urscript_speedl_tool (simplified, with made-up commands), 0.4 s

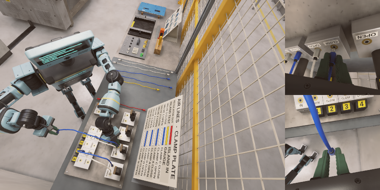R -438 901 243, 28 96 -4, -13 -1 -99, 15. L -62 971 188, 39 82 -42, 74 0 67, 15. Base. Camera 1062, 10 85 52, 99 -11 0

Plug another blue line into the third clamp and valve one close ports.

right: speedl(in_tool([0.000, 0.000, 0.000, 0.00, 0.00, 0.00]), a=5)
right: rq_move(255)
left: speedl(in_tool([0.015, -0.001, 0.022, 0.00, 0.00, 0.00]), a=5)
left: rq_move(255)
set_base([0.000, 0.000, 0.000])
